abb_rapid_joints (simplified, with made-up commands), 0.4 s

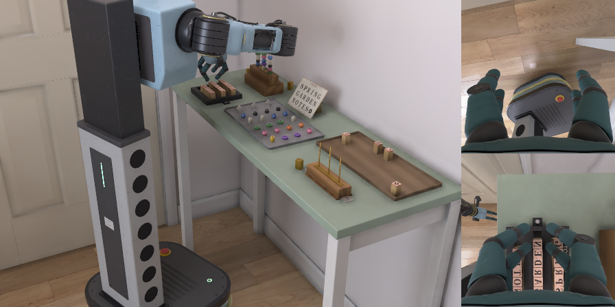R joints 76 11 -93 95 67 -59 109, 427 138 888, 17 44 -88, 93 -36 0, 24, tips 19 -20 131, 19 20 131, -19 20 131, -19 -20 131. L joints 15 49 -102 63 -155 15 44, 145 378 464, 0 0 -100, 87 -49 0, 112, tips 19 66 131, 19 -66 131, -19 -66 131, -19 66 131. Torso joints 693. Base. Camera -977 -1303 1626, 64 61 -47, 69 -73 -1
T_ROB_R: MoveAbsJ [76.2,10.8,-93.4,95.1,67.0,-58.6,108.9], v10, fine, tool0;
T_ROB_R: g_MoveTo 23.9;
T_ROB_R: Set_thumb [18.6,-20.0,131.1];
T_ROB_R: Set_index [18.6,20.1,131.0];
T_ROB_R: Set_middle [-18.6,19.8,130.8];
T_ROB_R: Set_ring [-18.6,-19.6,130.7];
T_ROB_L: MoveAbsJ [15.1,48.6,-101.8,63.4,-155.4,14.8,44.5], v10, fine, tool0;
T_ROB_L: g_MoveTo 111.7;
T_ROB_L: Set_thumb [18.5,66.1,131.0];
T_ROB_L: Set_index [18.6,-66.1,131.0];
T_ROB_L: Set_middle [-18.6,-66.1,131.0];
T_ROB_L: Set_ring [-18.6,66.1,131.0];
Set_torso [693.4];
Set_base [0.0,0.0,0.0];

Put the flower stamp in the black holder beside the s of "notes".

T_ROB_R: MoveAbsJ [79.7,31.5,-91.0,113.5,73.5,-62.1,104.3], v300, fine, tool0;
T_ROB_R: g_MoveTo 24.1;
T_ROB_R: Set_thumb [18.6,-20.0,131.0];
T_ROB_R: Set_index [18.6,20.4,131.0];
T_ROB_R: Set_middle [-18.6,19.5,130.2];
T_ROB_R: Set_ring [-18.6,-20.0,130.8];
